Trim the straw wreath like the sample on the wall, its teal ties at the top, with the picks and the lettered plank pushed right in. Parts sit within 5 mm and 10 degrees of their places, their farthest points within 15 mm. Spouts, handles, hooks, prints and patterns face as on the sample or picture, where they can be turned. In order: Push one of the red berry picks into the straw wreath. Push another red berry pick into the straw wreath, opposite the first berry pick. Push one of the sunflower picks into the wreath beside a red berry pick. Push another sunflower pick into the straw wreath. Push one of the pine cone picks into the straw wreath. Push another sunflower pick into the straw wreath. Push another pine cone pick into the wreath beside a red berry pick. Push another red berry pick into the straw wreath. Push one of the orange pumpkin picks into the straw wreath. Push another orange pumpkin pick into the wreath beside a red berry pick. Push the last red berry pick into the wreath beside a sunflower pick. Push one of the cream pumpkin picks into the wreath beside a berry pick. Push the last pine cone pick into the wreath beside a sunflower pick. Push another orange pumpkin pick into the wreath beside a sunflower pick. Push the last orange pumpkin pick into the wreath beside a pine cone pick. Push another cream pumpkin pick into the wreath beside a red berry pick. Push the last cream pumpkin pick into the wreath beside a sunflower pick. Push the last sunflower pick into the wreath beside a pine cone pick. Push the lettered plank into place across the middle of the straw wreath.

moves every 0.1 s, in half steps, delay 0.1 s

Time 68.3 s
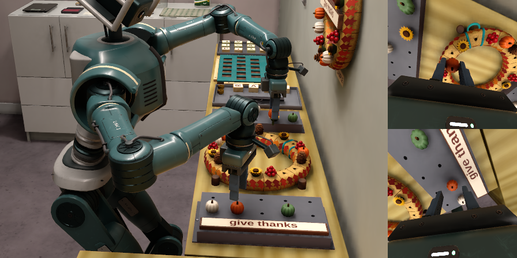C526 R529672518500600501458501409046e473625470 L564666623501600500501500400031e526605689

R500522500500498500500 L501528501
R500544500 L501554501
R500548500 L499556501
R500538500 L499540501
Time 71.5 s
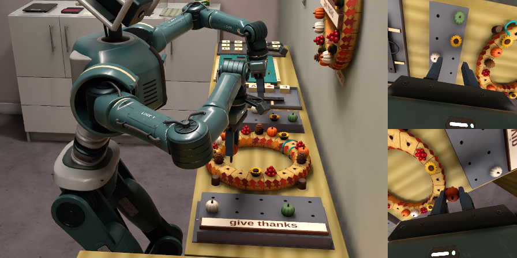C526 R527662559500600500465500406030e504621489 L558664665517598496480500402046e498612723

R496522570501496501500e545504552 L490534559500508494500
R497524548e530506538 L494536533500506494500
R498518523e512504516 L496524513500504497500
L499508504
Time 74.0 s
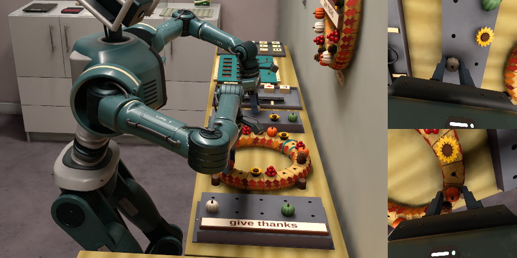C526 R527683569500600501467500406046e510630497 L557683674521598495476500403031e490618727

R500444500 L500454500
R498432496 L503440497
R495438479 L508432480500506500500
R491452457 L515430457500512500500
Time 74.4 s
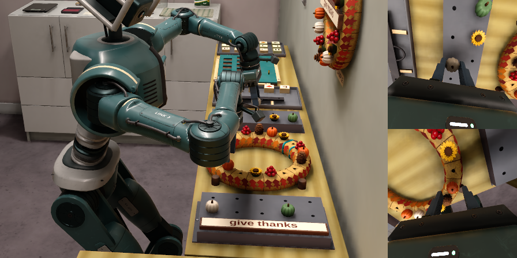C526 R526670569500600501467501406046e510624496 L557672673521598495475500403031e491616727

R486470436 L527444429500514500500e558466463
R482482424 L534462409500514500500e574464448
R481490417 L536478398500514500500e578466438
R481494417 L536488395500514500500
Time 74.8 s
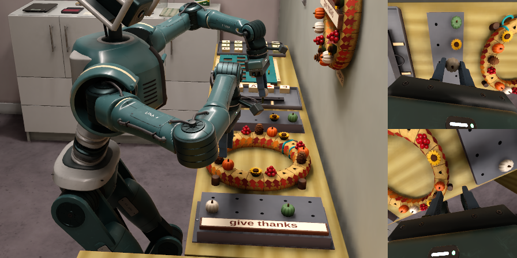C526 R523664555500600501467501406046e497622483 L563661657520598493465500406031e505608717

R479500419 L538494396500514500500
R481502417 L538498396500516500500
R482506419 L538502396499516499500
R481510420 L536504395499514499500e556494415
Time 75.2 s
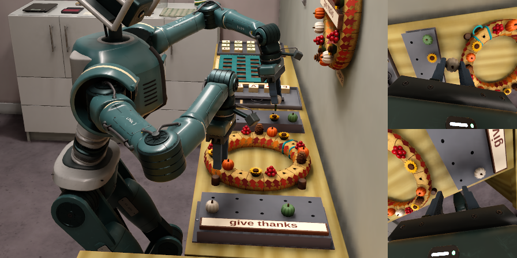C526 R518664537500600501467501406046e479623472 L570660635519598491455501411031e520606700

R482518424 L536508398499514499500e550498413
R486526433 L533514408500514500500e541502416
R488532454 L527520429500512500500
R493532475 L519522452499508499500
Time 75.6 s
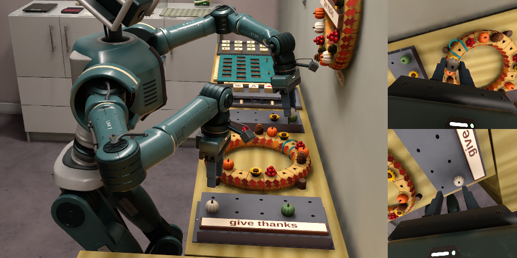C526 R514669522500600501467501406046e463624467 L577662614517598489446500416031e529606682

R495522490 L509516476499504499500
hold
hold
hold
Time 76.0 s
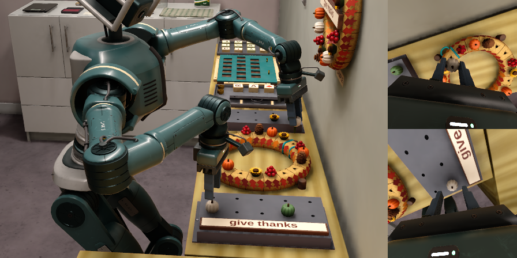C526 R513672520500600501467501406046e461625467 L579665609517598488444500417031e530607680

hold
hold
R500522500 L501528501
R501542499 L501554501
R501546499 L500558500
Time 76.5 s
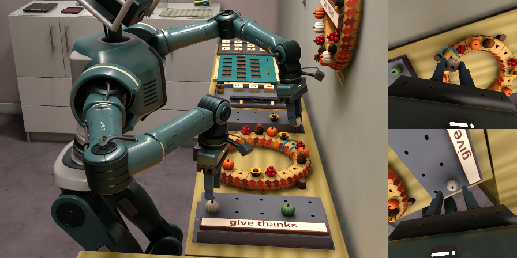C526 R513675520500600501467501406046e461625467 L579669609517598488444500417031e530610680

R501538499 L500542500
R500528500499500499500 L500536500
R500522500 L500536500
R500514500 L500538500
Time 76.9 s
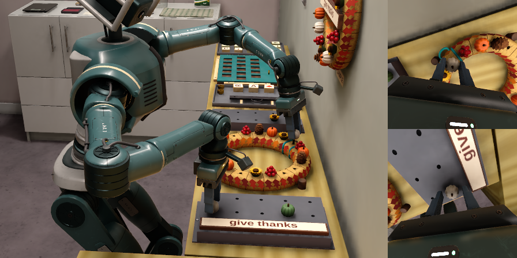C526 R514683520501600500467500406046e461627467 L579677609518598488444500417031e531614679

R501508501 L500538500
R501504501 L500528500
L501516501500500500500
hold
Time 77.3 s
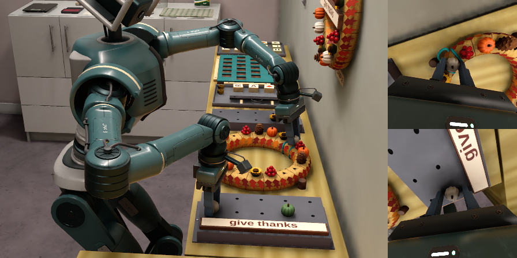C526 R513684520501600500467500406046e461627467 L579681609518598488444500417031e531616679

hold
R503502500500500500472 L501508501
R503502500500500500460 L501502501500500500515
R500502500500500500460
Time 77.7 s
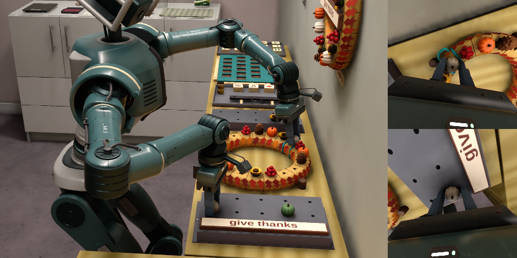C526 R514685520501600500467500406032e461627467 L579681609518598488444500417036e531616679

L500500500
hold
R500498500 L500496500
R500486500 L500482500
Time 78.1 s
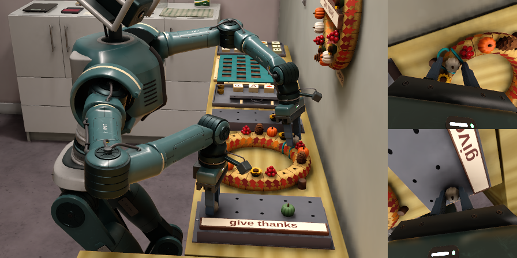C526 R514685520501600500467500406030e461627467 L579681609518598488444500417046e531616679

R500472500 L500462500
R501454499 L500442500
R501440501 L500432503500498500500
R508432512e524484503 L497438524500490500500
